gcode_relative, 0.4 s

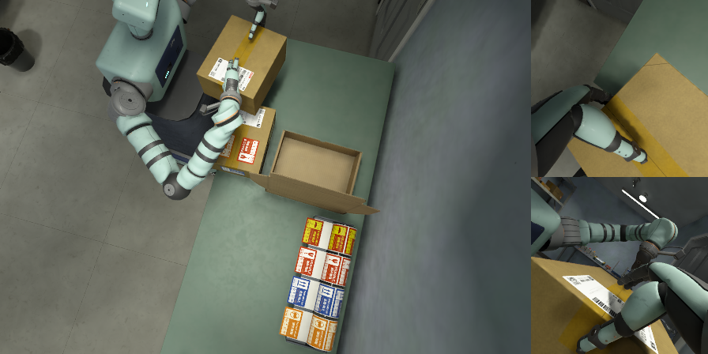R 353 -18 317, -28 54 -80, -8 81 58, 81, tips 22 -16 101, 18 83 106, 3 87 105. L 370 151 321, -4 -65 -75, -5 -75 66, 81, tips 13 -1 106, 18 -98 100, 4 -100 102. Base. Camera 653 -474 1270, -8 19 -98, 93 36 -1

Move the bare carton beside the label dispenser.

T1 G91 G1 X0.0 Y0.2 Z0.0 A0.0 B0.0 C0.0 S72.4
T2 G91 G1 X0.0 Y0.2 Z0.0 A0.0 B0.0 C0.0 S70.1
M100 (base) 0.0 -16.1 0.4
